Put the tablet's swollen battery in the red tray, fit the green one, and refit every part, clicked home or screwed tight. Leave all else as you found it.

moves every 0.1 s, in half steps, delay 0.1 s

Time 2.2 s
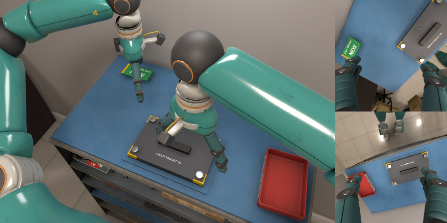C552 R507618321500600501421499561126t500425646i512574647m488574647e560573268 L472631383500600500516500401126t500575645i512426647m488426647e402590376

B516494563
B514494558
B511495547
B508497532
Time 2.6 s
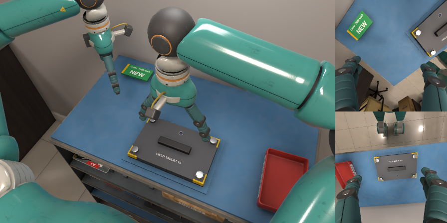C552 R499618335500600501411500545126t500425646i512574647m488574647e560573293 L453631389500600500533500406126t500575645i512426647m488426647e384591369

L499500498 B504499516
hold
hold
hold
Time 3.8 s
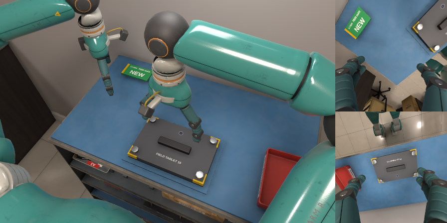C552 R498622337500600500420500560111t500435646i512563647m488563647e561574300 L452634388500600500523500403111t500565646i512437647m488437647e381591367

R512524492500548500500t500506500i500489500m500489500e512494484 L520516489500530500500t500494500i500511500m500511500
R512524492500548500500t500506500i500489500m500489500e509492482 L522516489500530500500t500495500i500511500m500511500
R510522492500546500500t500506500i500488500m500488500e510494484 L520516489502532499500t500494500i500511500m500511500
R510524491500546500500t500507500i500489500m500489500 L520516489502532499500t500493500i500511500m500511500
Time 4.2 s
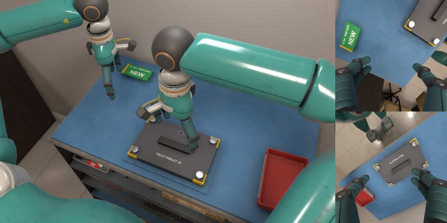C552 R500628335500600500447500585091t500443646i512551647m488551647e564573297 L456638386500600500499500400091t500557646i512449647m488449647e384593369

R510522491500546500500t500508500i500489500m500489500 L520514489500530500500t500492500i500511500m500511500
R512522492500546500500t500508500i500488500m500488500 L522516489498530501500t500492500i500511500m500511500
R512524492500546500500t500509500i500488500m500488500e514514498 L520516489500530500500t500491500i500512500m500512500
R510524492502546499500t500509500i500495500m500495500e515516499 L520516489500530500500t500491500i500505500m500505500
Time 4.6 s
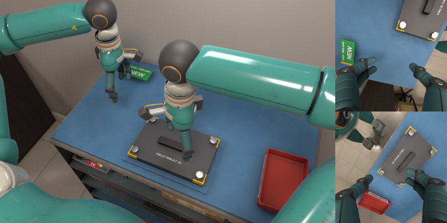C552 R503633333500600500480500598069t500452646i512538647m488538647e566573294 L461641383500600500475500403069t500548646i512462647m488462647e387594371

R510524492499546498500t500509500i500495500m500495500e511506494 L520516489500532500500t500491500i500505500m500505500
R512522492499548498500t500511500 L519516487500532500500t500491500i500503500m500503500e516500505
R510522492500548500500t500503499i500495499m500495499 L521516487500530500500t500498499i500504499m500504499
R510524492500546500500t500514497i500487497m500487497 L522514489500530500500t500486497i500513497m500513497
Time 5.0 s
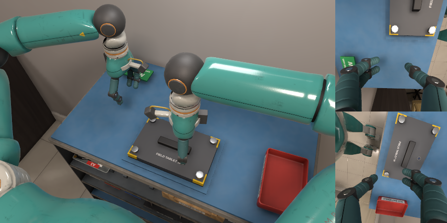C552 R505638331500600500516500599051t500463646i512532647m488532647e568574293 L465645381500600500453500412053t500538646i512468647m488468647e390595372

R512526492500546500500t500502500i500499500m500499500 L520516489500530500500t500497500i500501500m500501500
R512524492500546500500t500513498i500493499m500493499 L520516489500530500500t500486497i500508498m500508498
R510522492500546500500t500498501i500506501m500506501 L520516489500532500500t500501501i500494501m500494501
R510522492500546500500 L520516489500532500500
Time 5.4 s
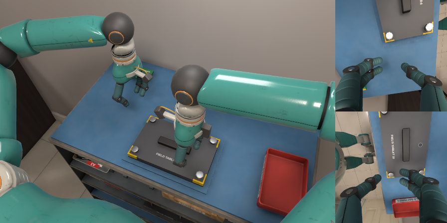C552 R508644329500600500549500587036t500472644i512525646m488525646e570574291 L469648378500600500433500425036t500528644i512475645m488475645e394597374

R512522492500548500500i500506501m500506501e511514496 L520516489500530500500
R512524492502548499500e514516498 L522516489500530500500
R512524492502546499500e507508496 L522516489500530500500
R510524491500546500500e504500492 L520514489500532500500
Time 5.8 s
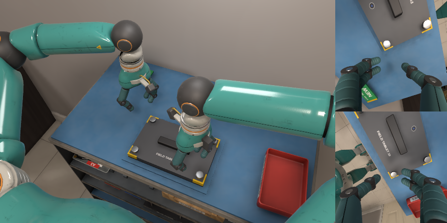C552 R510649328500600500577500564045t500468645i512530647m488530647e573577290 L474652376500600500418500443045t500532645i512469646m488469646e399599375

R510524492500546500500 L518516490500532500500
R510522492500546500500 L520516489500530500500e518502503
R512522492500546500500 L522516489500528500500
R510522492499538498500 L520514489500524500500
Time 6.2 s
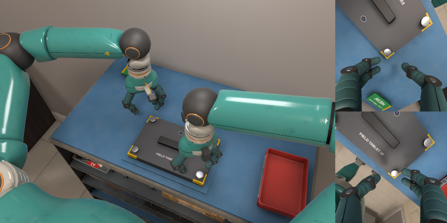C552 R513654326500600500594500533046t500468645i512531647m488531647e574577288 L478655373500600500407500464045t500532645i512469646m488469646e403601376

R508520493500528500500 L516512491500518500500
R505512496500516500500 L509508495500510500500
L506504498500504500500
R499502498500502500500
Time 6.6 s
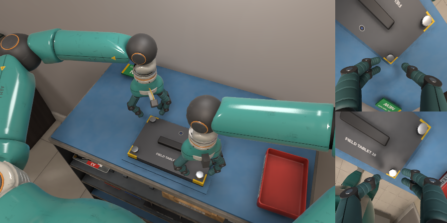C552 R514658325500600500599500515046t500468645i512531647m488531647e575578288 L481658372500600500403500476045t500532645i512469646m488469646e406602377

hold
hold
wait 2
R503504501500506500500t500508500i500492500m500492500 L499504496500504500500t500492500i500508500m500508500
R503510501500512500500t500503500i500497500m500497500 L499510492499506498500t500496499i500502500m500502500
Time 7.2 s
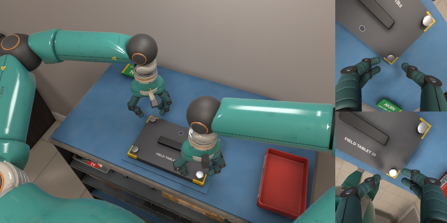C552 R514658324500600500599500514046t500468645i512531647m488531647e575578288 L482658372500600500403500476045t500532645i512469646m488469646e407602377

R503514501500520500500t500515496i500488497m500488497 L499516492499508498500t500485496i500511498m500511498
R500516500500524500500t500505500i500495500m500495500 L499518496500508500500t500495500i500504500m500504500
R500516500499524498500 L499518498502510499500
R500516500499524498500t500501502i500498501m500498501e494494506 L501518497502510499500t500500502i500503501m500503501
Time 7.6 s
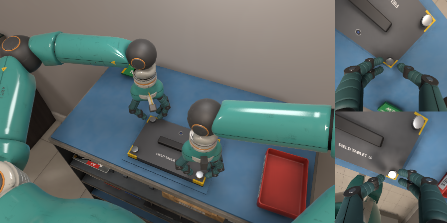C552 R515661325500600500600500501026t500479644i512522645m488522645e575578288 L481661370500600500402500481026t500521643i512477645m488477645e406604377

R501514502500522500500t500503501i500496501m500496501 L500516500500508500500t500497501i500504501m500504501
R501510502500516500500t500504500i500495500m500495500 L500514500500506500500t500496500i500504500m500504500
R500506500500508500500t500505500i500495500m500495500 Lt500495500i500505500m500505500
Rt500505500i500494500m500494500 L500502500t500495500i500505500m500505500
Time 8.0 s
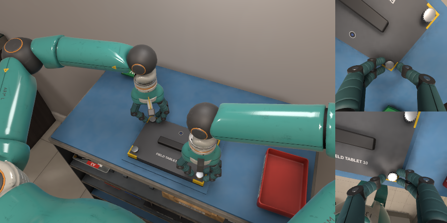C552 R515664325500600500599500485021t500481645i512519647m488519647e574578290 L481664370501600500401501488022t500519645i512480647m488480647e406606378

Rm500495500 Lt500498500i500505500m500505500
Rt500505500i500495500m500499500 Lt500501500i500505500m500505500
Rt500505500i500500499 Li500501500m500505500
Rt500507498i500494498m500493498 Lt500495499i500504499m500503499
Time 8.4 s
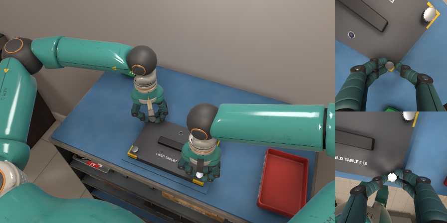C552 R515664325500600500599500484012t500485646i512514647m488515647e574578290 L481665370501600500401501488016t500518646i512485647m488485647e406606378

R500502500500498500500t500519490i500484493m500482493 Lt500492497i500504498m500503498
Rt500529482i500474488m500473487 L500500500500498500500t500491497i500506498m500505498
R500500500500498500500t500531479i500473486m500472485 Lt500494498i500505498m500504498
R500500500500496500500t500531480m500472486 L500500500500496500500t500496499m500504499
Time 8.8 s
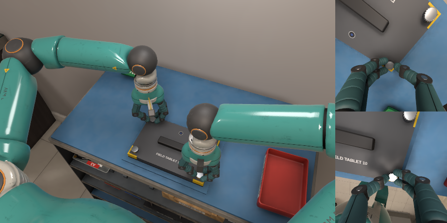C552 R515664325500600500599500485008t500488645i512512646m488513647e574578290 L482665370501600500401501487011t500514644i512485646m488486646e406606378

R500500500500484500500 L500500500500484500500t500495498i500506498m500505498
R500500500500474500500 L499500498500472500500t500494498
R500500500501466502500 L499500498500466500500t500493498i500507498m500506498
R500500500501460502500 L499500498498460501500t500492497m500507498
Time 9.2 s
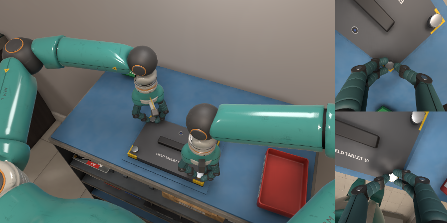C552 R515664325501600500600499499007t500489644i512512646m488513646e574579290 L482665370500600500404501472010t500514645i512486646m488487646e406606378

R500500500500454500500 L499500498498454501500t500491496i500508497e501488497
R502500499500450500500 L502500499500450500500t500491496i500509497m500508497
R502500499501448502500 L502500499500450500500t500490496i500510496m500509496
R502500499501452502500e503506497 L502500499500452500500t500489495i500511496m500510496
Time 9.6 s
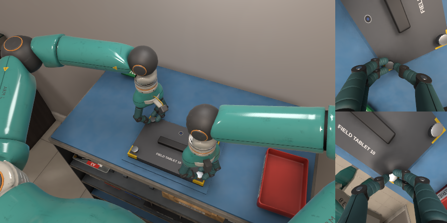C552 R515664324501600500596500530007t500488644i512511646m488513646e575581290 L482665370500600500417500445009t500513644i512486646m488487646e407604377

R500500500500470500500 L502500499500470500500t500488495
Lt500487494m500510496
L500500500i500512495m500511496
Lt500486494i500513495
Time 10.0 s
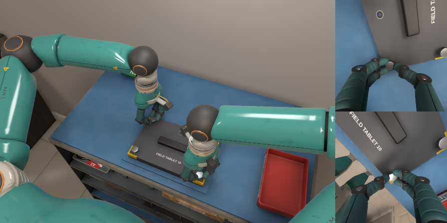C552 R515664324501600500586499551007t500488644i512511646m488513646e576581290 L482665370500600500432500427008t500513644i512487646m488488646e407604377

R501500502500496500500t500529482i500477489m500474487 L500500500500496500500t500485493m500512495
R503500501500472500500t500526485i500479491m500477489 L502500499499472498500
R502500499501444502500t500524486i500481491m500478490 L502500499499444498500t500483492i500514494m500513495
R502500499499418503500t500523487i500482492m500479490 L502500499500418500500i500515494e501488497
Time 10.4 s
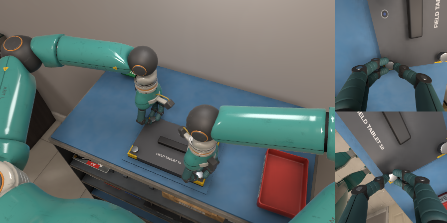C552 R515664324501600500577499563007t500488645i512511646m488513646e576582290 L482665369501600500444500417008t500513644i512487646m488488646e407604377

R502500499498400501500t500522488i500483492m500480491 L504500499500400500500t500482491m500514494
R503500501500392500500t500521489i500484493m500481492e510512499 L504500499500392500500t500481491i500516493
R503500501501392502500 L504500501499392498500t500480490m500515493
R503498501499392503500t500521489i500485493m500482492 L504500501499392498500i500517493e501482496
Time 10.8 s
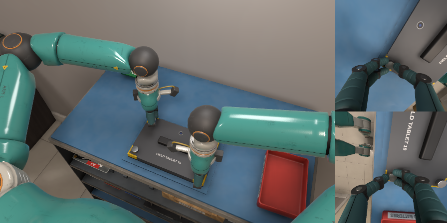C552 R515664324500600500513500599007t500487645i512511646m488512646e578585290 L482665369500600500515500401008t500512644i512487646m488488646e407601377

R503500503498390501500i500485494 L503500503499390498500
R503500503500390500500t500520490 L503500503499390498500t500481491i500516493
R503498503500390500500i500486494m500483493e506512500 L503500503497390499500
R503500503500392500500 L501500504497392499500e503484495
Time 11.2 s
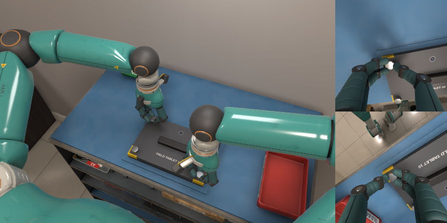C552 R516664324500600500435500576008t500487645i512511646m488512646e580590291 L483665369500600500584500445007t500512644i512487646m488488646e408599376

R501500504500392500500 L501500504500392500500
R501498504500392500500 L501500504500390500500m500514494
R500500506498390501500e504514505 L499500504500390500500
R499500504500390500500 L499500503499390498500e498484494
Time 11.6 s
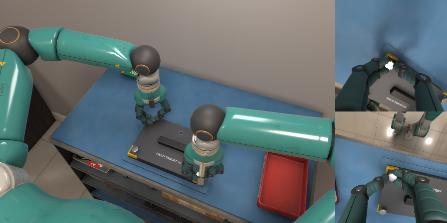C552 R516664324500600500400500504008t500487645i512512646m488513646e581593291 L483665370500600500597500525007t500512644i512487646m488488646e408596375

R499498504500390500500 L499500503499390498500
R497498505500390500500 L497500503497390499500
R497500505500392500500e502512506 L496500501498392501500e500482494
R497498503501392502500 L496500501500392500500
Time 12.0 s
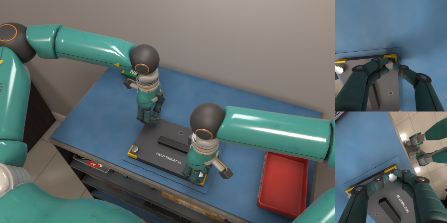C552 R516664325500600500430500428008t500487645i512512646m488513646e582596292 L483665371500600500547500588007t500512645i512487646m488488646e408593374

R497498503500392500500 L496500501500392500500
R497500503500392500500e500510506 L496500499497392499500
R496498501500390500500 L497500499499390498500
R496498501500390500500 L497500497500390500500e503478491
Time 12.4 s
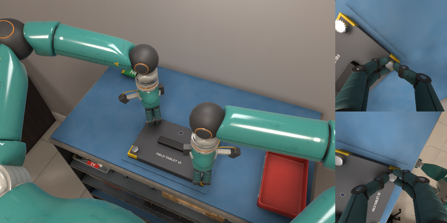C552 R516664325500600500506500400008t500488645i512512646m488513647e582599293 L482665371500600500466500594007t500512645i512487646m488488646e408589373

R496500501501394502500 L497500497498394501500
R497498499501410502500e499508503 L497500497497410499500
R497498499502430499500 L499500496499430498500
R498500501502460499500 L499500496500460500500
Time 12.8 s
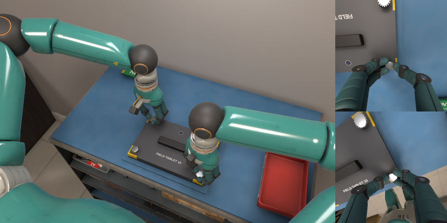C552 R515664325500600500571500430008t500488645i512512646m488513647e583602295 L482665371501600500412501548007t500512645i512487646m488488646e409586371

hold
hold
Rt500515493i500489496m500486494 Lt500486493i500512495m500510496
R500498500500506500500t500505498i500496499m500495499 L501500497500506500500t500495498i500504499m500504499
